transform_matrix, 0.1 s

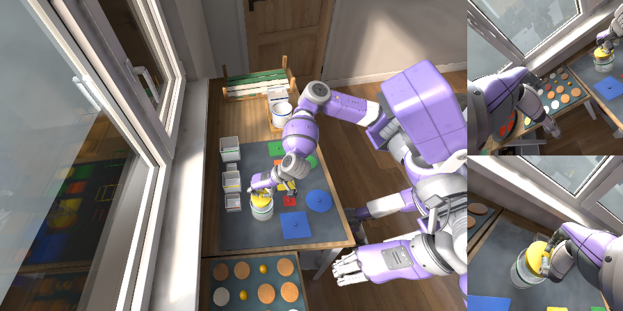R 606 -36 138, 5 1 -100, 97 -26 4, 4, tips 17 34 106, 18 60 108, 6 46 62, -10 43 55. L 407 271 339, 0 0 -100, -100 0 0, 96, tips 15 12 123, 21 -106 124, 4 -106 125, -13 -107 122. Base. Camera 626 380 915, 8 -63 -77, -99 5 -13
right matrix: 0.254 0.966 0.048 0.606 0.967 -0.255 0.013 -0.036 0.024 0.043 -0.999 0.138; gripper: 0.004; thumb: 0.017 0.034 0.106; index: 0.018 0.060 0.108; middle: 0.006 0.046 0.062; ring: -0.010 0.043 0.055
left matrix: 0.001 -1.000 0.000 0.407 -1.000 -0.001 -0.001 0.271 0.001 0.000 -1.000 0.339; gripper: 0.096; thumb: 0.015 0.012 0.123; index: 0.021 -0.106 0.124; middle: 0.004 -0.106 0.125; ring: -0.013 -0.107 0.122
base: 0.000 0.000 0.000

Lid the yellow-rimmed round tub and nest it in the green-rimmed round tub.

right matrix: 0.254 0.966 0.047 0.606 0.967 -0.255 0.013 -0.036 0.024 0.042 -0.999 0.113; gripper: 0.000; thumb: 0.018 0.040 0.102; index: 0.020 0.052 0.104; middle: 0.006 0.045 0.063; ring: -0.010 0.043 0.056
left matrix: 0.002 -1.000 0.000 0.407 -1.000 -0.002 -0.001 0.271 0.001 0.000 -1.000 0.338
